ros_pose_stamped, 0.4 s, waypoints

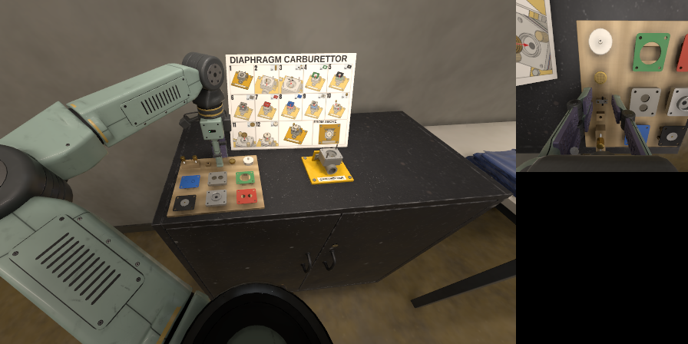R 687 111 40, 0 0 -100, -100 -9 0, 32. Camera 237 -1 422, 71 -1 -71, -2 -100 0
pose: {position: {x: 0.6865, y: 0.1114, z: 0.0404}, orientation: {x: 0.738, y: -0.675, z: -0.001, w: 0.002}}
gripper: {position: 0.0322}

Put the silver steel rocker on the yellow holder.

pose: {position: {x: 0.6865, y: 0.1114, z: 0.0444}, orientation: {x: 0.528, y: -0.849, z: -0.001, w: 0.001}}
gripper: {position: 0.0323}
